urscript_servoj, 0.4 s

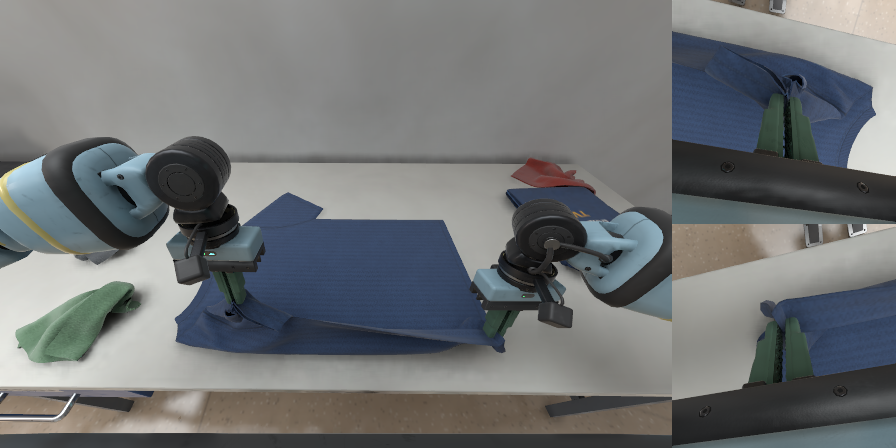R joints 96 64 -77 124 -85 99 -120, 349 -287 885, -30 1 -95, 0 100 1, 6. L joints 109 42 -77 121 103 -102 78, 374 165 965, -23 0 -97, 3 100 -1, 4. Torso joints 410. Base. Head 0 46. Camera 194 0 1317, 70 0 -72, 0 -100 0
servoj([1.6716, 1.1115, -1.3421, 2.1630, -1.4865, 1.7265, -2.0919]) # right
rq_move(242) # right
servoj([1.9076, 0.7376, -1.3419, 2.1033, 1.7996, -1.7881, 1.3677]) # left
rq_move(246) # left
set_torso([0.410])
set_base([0.000, 0.000, 0.0000])
set_head([0.0010, 0.7977])

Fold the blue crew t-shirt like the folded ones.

servoj([1.6674, 1.0025, -1.3675, 1.9406, -1.4229, 1.8003, -2.1860]) # right
rq_move(238) # right
servoj([1.9521, 0.6201, -1.5067, 1.7658, 1.8328, -1.7887, 1.0486]) # left
rq_move(252) # left
set_head([0.0009, 0.7993])
